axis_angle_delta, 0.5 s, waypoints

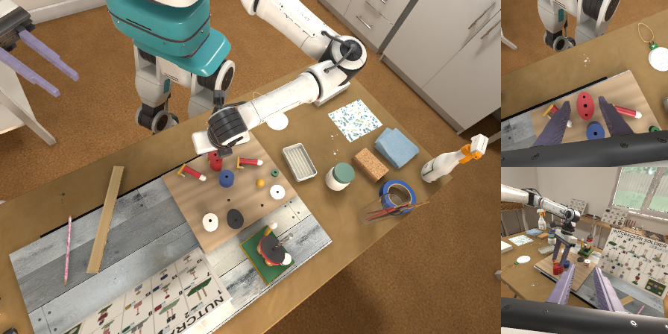R 427 44 337, 6 91 -40, 100 -6 0, 40. L 305 330 112, -24 -24 -94, -71 70 0, 60. Base. Camera 635 518 801, -43 -9 -90, -43 90 11

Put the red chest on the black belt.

right position: 0.0 0.0 0.0
left position: 0.0 0.0 -1.9; rotation: -0.15 0.29 -0.94 1.2
base: 0.0 0.0 0.0
